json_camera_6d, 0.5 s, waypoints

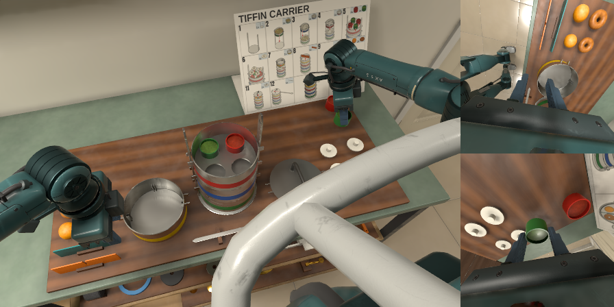R 329 -115 872, 32 56 76, 15 -83 54, 44. L -223 142 574, 2 55 84, -23 -81 54, 36. Base. Camera 748, -2 -55 -83
{"right": {"position": [0.329, -0.115, 0.872], "rotation": [-0.935, 0.060, 0.350, 0.149, -0.828, 0.541], "gripper": 0.044}, "left": {"position": [-0.223, 0.142, 0.574], "rotation": [-0.973, 0.206, -0.107, -0.231, -0.810, 0.540], "gripper": 0.036}, "base": [0.000, 0.000, 0.000]}

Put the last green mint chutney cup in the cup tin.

{"right": {"position": [0.253, -0.081, 0.771], "rotation": [-0.913, -0.023, 0.406, 0.255, -0.810, 0.529], "gripper": 0.036}, "left": {"position": [-0.223, 0.142, 0.574], "rotation": [-0.973, 0.206, -0.107, -0.231, -0.810, 0.539], "gripper": 0.036}, "base": [0.000, 0.000, 0.000]}
